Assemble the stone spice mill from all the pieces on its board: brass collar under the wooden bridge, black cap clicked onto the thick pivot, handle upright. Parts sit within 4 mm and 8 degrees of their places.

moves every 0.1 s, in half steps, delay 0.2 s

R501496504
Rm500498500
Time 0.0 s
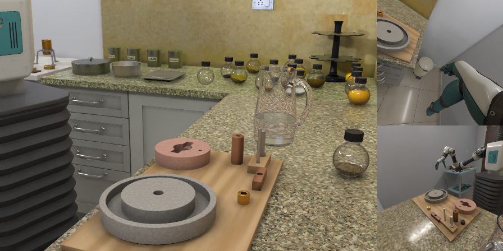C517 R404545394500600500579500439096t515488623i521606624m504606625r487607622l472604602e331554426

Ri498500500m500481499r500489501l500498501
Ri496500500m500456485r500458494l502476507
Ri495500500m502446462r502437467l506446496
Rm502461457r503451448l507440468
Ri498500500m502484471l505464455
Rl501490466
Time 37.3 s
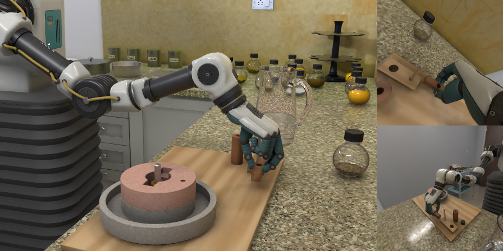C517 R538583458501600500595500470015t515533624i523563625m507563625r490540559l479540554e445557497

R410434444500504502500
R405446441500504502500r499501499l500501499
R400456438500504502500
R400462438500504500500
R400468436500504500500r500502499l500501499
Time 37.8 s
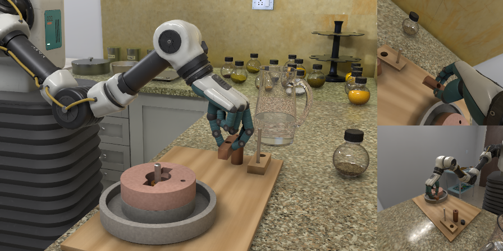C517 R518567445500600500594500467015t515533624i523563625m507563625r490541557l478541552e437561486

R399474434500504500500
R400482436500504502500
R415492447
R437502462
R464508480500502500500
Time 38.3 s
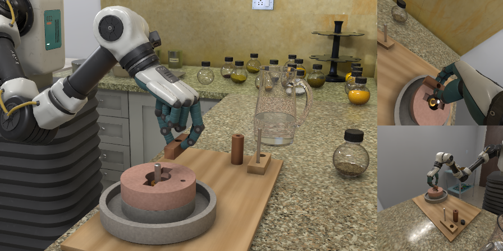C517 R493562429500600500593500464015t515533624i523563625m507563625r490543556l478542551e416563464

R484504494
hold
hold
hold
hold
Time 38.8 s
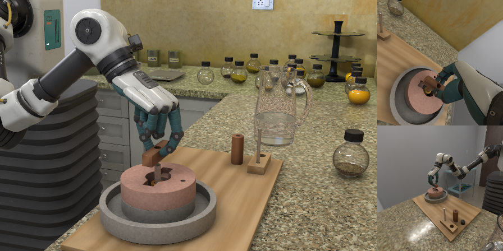C517 R487563425500600500593500463015t515533624i523563625m507563625r490543556l478542551e403561455

R498500500500500498500
R498506500499498496500
R497508503
R497508503
R499508502
R500508502498500500500
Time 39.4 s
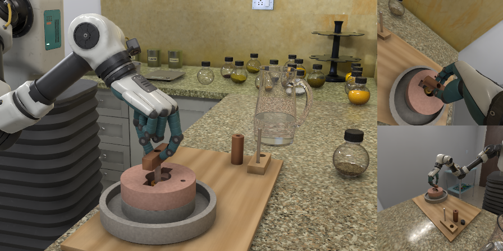C517 R487565424502600499593498464015t515533624i523563625m507563625r490543556l478542551e400561454

R499508502m499494498
R499508502
R499508502
R500508502
R500508502
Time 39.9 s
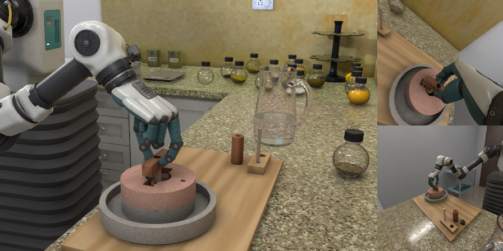C517 R487568424501600499593498464015t515533624i523563625m506563625r490543556l478542551e399562455

R499508502
R499508502
R499508502
R499508502
R499508502
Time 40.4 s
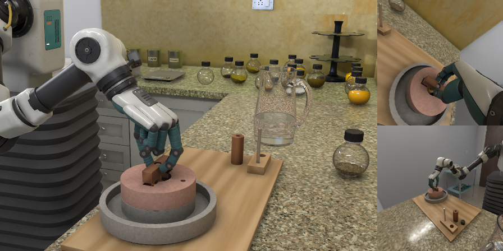C517 R487571424501600499593498464015t515532624i523563625m506562625r490543556l478542551e398564455

R499508502
R499512502
R499496502
hold
hold
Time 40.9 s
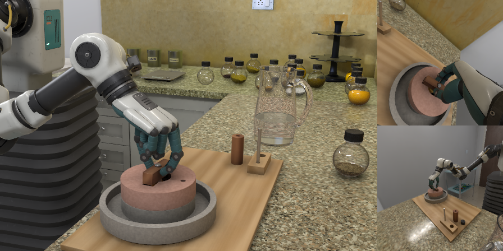C517 R487572424502600498593498464015t516533624i523563625m506563625r490543556l478542551e398564456

hold
R499496502
hold
hold
R499498502500496498500
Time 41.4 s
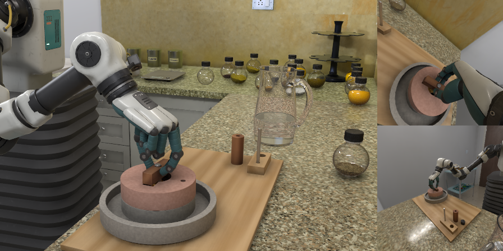C517 R487572424501600499593498464015t516533624i523563625m506563625r490543556l478542551e398564456

R499500502500494498500
R499504502500494500500t500510497i500495499m500494497
R500506502
R499496502500500500500
hold
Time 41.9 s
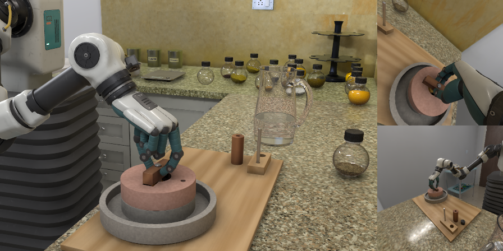C517 R487573424502600499594498467015t516533624i524563625m506562625r490543556l478542551e397564455

R499490502
hold
hold
hold
hold
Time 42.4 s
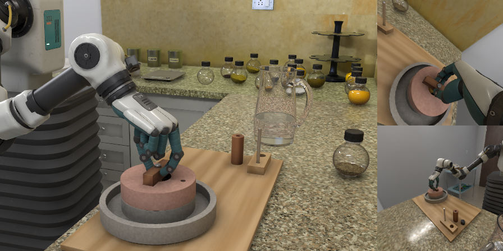C517 R487572424502600499594498466015t516533624i524563625m506562624r490543556l478542551e397564455

R500496500
R500498500500504500500
R500500502500508500500
R500504502
R499506502
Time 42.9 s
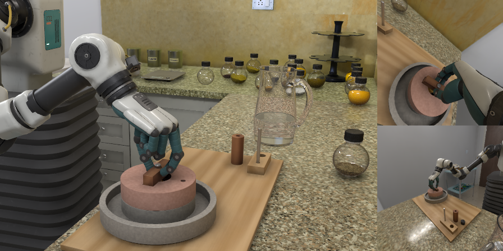C517 R487573424502600499593498464015t516532624i524563625m506562624r490543556l478542551e398564456

R499506502
R499506502500498500500
R499508502
R499508502500496500500
R499510502
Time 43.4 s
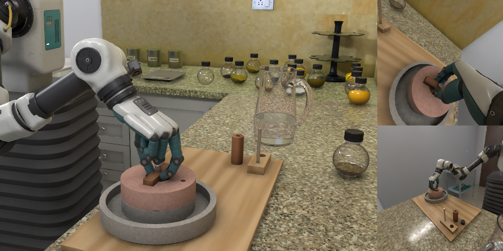C517 R487575424502600499593498464015t515532624i524562625m506562624r490543556l478542551e397565456

R499496502500500500500
hold
hold
hold
hold
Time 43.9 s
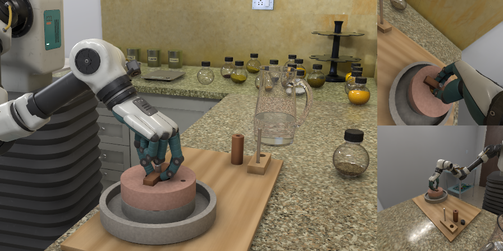C517 R487575424502600499593497465015t515532624i524562625m506562624r490543556l478542551e397565456

hold
Rt500505499i499498499m500497499
R499496502t501500500i500500501m500499500
Rt500498500i500502500m500502500
Rt500498500i500503500m500503500
hold
Rt500499500
R500490502
R500482502
R501464504t500498500r500499501l500500501
R501444506500498500500r500499502
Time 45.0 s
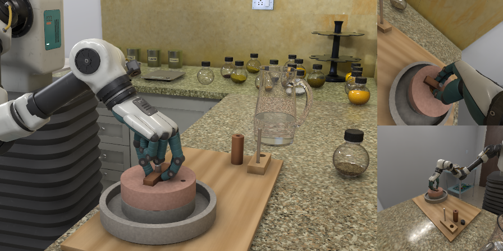C517 R487574424502600499593498465020t516530624i524565625m506565624r490543556l478542551e397565456

R512436526500490500500t500494500i500505500m500505500r500498506l501498505
R528444555500476502500m500505501r500499505l501499503
R545458582500468502500m500504501l501498505
R551466591500462500500r500500502l500499504
R551476592500462500500m500501500r500500502l500499504
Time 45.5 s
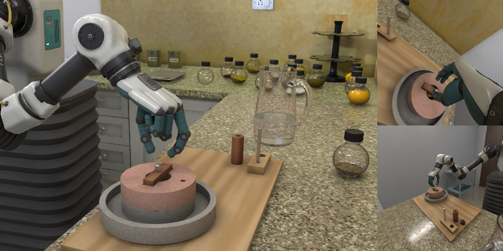C517 R490564429502600499596498471030t515524624i524570625m506569625r490541561l478540555e405562457

R551480592500460500500r500500502
R551484592500462502500r500500502
R551488592500462500500r500500502
R549492593500462500500
R549496593500460500500r500499501
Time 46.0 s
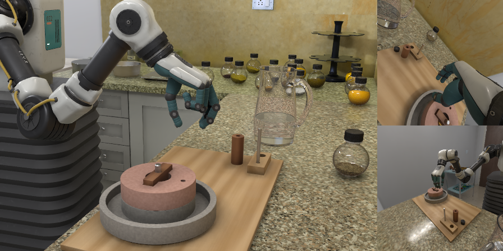C517 R503558451501600500600499504033t515523624i524571625m506571625r490541564l478539559e425563472

R551502592500460500500r500499501
R551510592500462500500
R551518592500462500500
R551526592500462500500
R548540589500464500500
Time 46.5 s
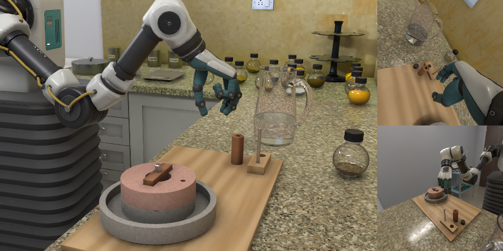C517 R516559473501600500593499536033t515523624i524571625m506571625r490540566l478539559e439560489

R545556584500466500500
R538572571500470500500
R527582553500478500500
R516580533500486500500
R506564517
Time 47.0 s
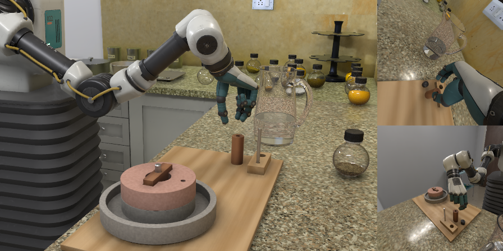C517 R529573495500600500577500564033t515523624i524571625m506571625r490540566l478539559e446558505

R501538506500498498500
R499516504
hold
R499496502
hold
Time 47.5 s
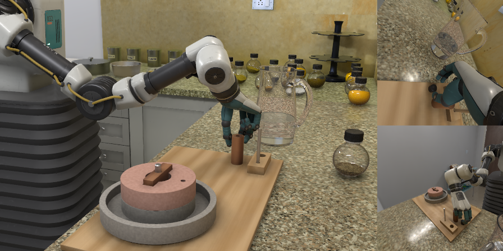C517 R530585498500600500573500568033t515523624i524571625m506571625r490540566l478539559e444561506

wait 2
R499510502
R498524500t500504500i500496500m500495500
R498534500
R498528500t500504500i500496500m500495500
R499516502t500503500i500496500m500495500
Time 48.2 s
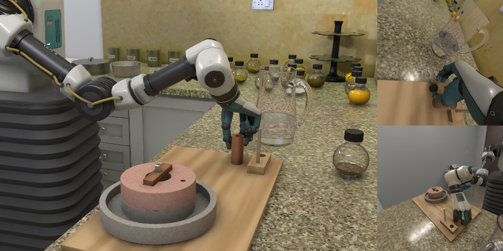C517 R530588498500600500574500568031t515524624i524570625m506570625r490540566l478539559e444561506

Rt499503500i500496500m500495500
Rt499503500i500495500m500495500
Rt500501500i500495500m500497500
Rt500499500i500495500m500500499
Rt500504499i499499500m500498499
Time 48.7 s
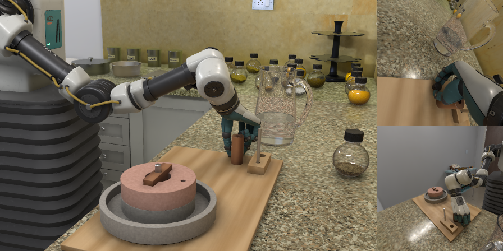C517 R530592498500600500574500568019t515528624i524562625m506562626r490540566l478539559e443562506

R499498502t501512497i499498499m500495498r500500498l501500498
R499494502t501515496i499496498m500494498r500500497
R499486502t501511497r500500497l501501497
R499466502t501511497i499494498m499494497r500500497
R498442500m499493497r500500497l501500498
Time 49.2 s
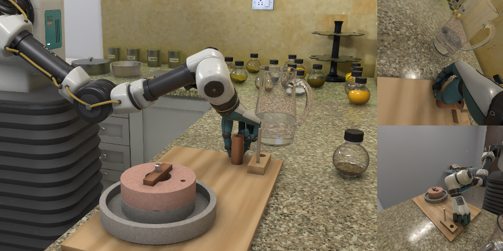C517 R530592498500600500574500568016t515530624i524561625m507561625r490540564l479539558e443562506

R495418497r500500497l500500498
R491398490500504500500t501512497r500500497l500500498
R485390479500506500500l500500498
R477388466500510500500t500513497r500501497l500501498
R468398452500514500500l500501498
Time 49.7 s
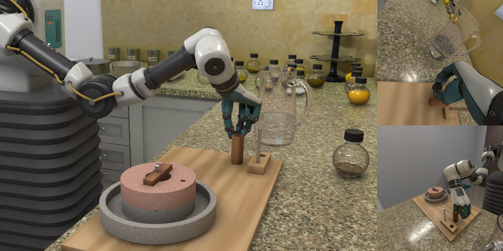C517 R530577497500600500574500567016t515530624i524561625m506560625r490540560l479540554e446558505

R461408440500518502500i499493498
R453426427500520502500t501514496m500493497r500501499l500501499
R449442416500522500500t501515495i499492497m500492497l500501499
R445462410500524500500t501516495r499501499
R442476405500526500500r499501499
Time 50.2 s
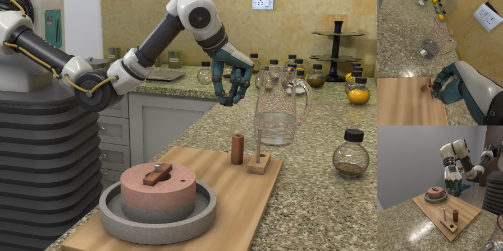C517 R522554484500600500582500557016t515530624i524561625m506560625r490541557l478541552e447553494

R440488406500528500500r499502499
R439498402498528500500
R439508404500528502500
R439516404500526502500
R440524407500526500500
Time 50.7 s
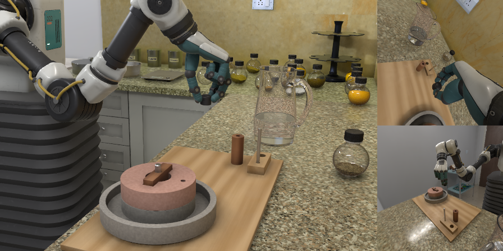C517 R507549457501600500594500535015t515530624i524561625m506561625r489543556l478542551e431555470

R443530409498526500500
R445536410498526500500
R446540414500524500500
R456542430500520498500
R467536450500514498500
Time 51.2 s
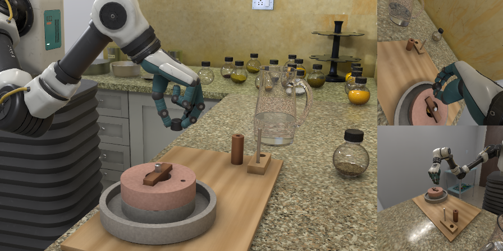C517 R493557434500600500599500513015t515530624i524561625m506560625r489543556l478542551e408556453

R482524476500508500500
R492510492
hold
hold
hold
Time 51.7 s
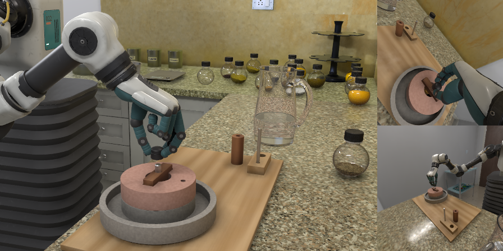C517 R487564425500600501600500504015t515530624i524561625m506560625r489543556l478542551e399555449

hold
R498500500
R500504500
R500508500
R500508502
R499508502
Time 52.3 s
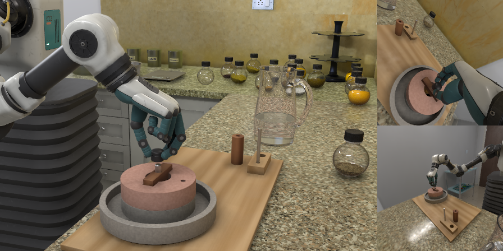C517 R487565424500600500600500504015t515530624i524561625m506560625r489543556l478542551e399555449

R499508502
R499508502
R499508502
R499508502
R499508502
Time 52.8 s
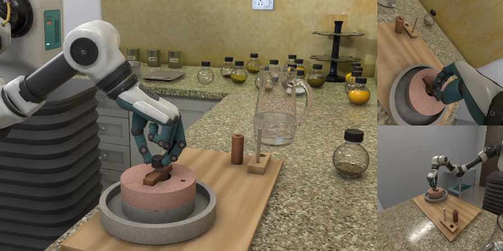C517 R487568424500600500600500504015t515530624i524561625m506560625r489543556l478542551e399556450

R499508504
R499508504
R499508502
R500496502500500500500
R499496502
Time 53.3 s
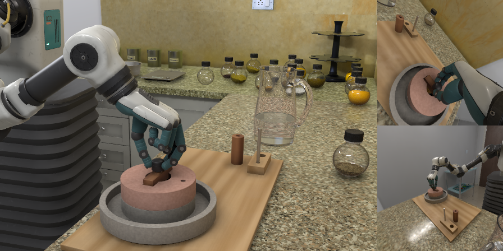C517 R487570424500600500600500504015t515530624i524561625m506560625r489543556l478542551e398557450

hold
hold
hold
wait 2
R499502502t501522493i498490497m499488495
R499506502t501523491i497489496m499488494
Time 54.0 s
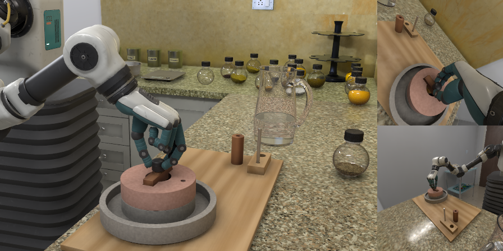C517 R487570424500600500600500504015t515530624i524561625m506560625r489543556l478542551e398557450

R497510503
R497512503t502523491
hold
hold
hold
R499514502t502527490i498486495m500486494
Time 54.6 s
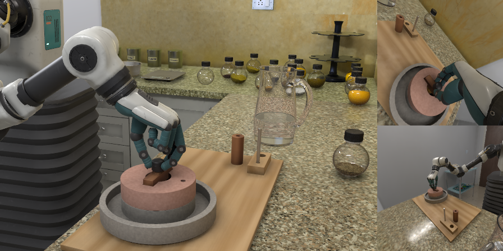C517 R487570424501600500600499504014t515531623i523561625m505560624r489543556l478542551e397557450

R499516502t503528489i498485495m500485493
R499520502
R498522500t503529489
R498522500t504529488m500486494
hold
hold
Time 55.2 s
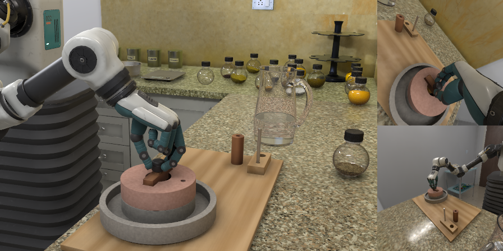C517 R487571424502600499600499504013t514531623i524560625m505560624r489543556l478542551e397557450

R499516502t502515495i498493497m500493497
R499510502t500499500i500499500m500499500
R500506502t500498500i500502500m500502500
R499502502t500496500i500504500m500504500
R499498502t500495500i500507500m500508500r500499502l500499501
R499490502t500495501i500507500m501508501r501496504l501497503
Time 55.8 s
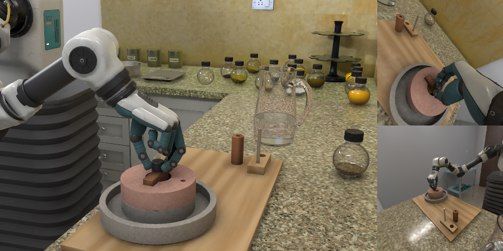C517 R487571424501600500600499504018t515529623i524562625m505561624r489543556l478542551e397557450

R499484504t500498501m501505501r500499505l500499504
R499478504i500501501r500499503l500499503
R499466502t501501500r500501504l500501504
R499458502
R499468502r500501503
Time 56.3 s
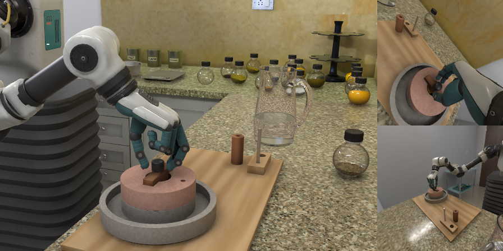C517 R487570424500600500600500504030t514524624i524570625m506569625r490541561l478540555e398557450

R499484502r500500502l500500501
hold
Rr500499501
Rr500499501l501499501
Rt500499501i500502500m500499500
Rt499491502i498511502m500492496
Rt500478502i497524501m499481479
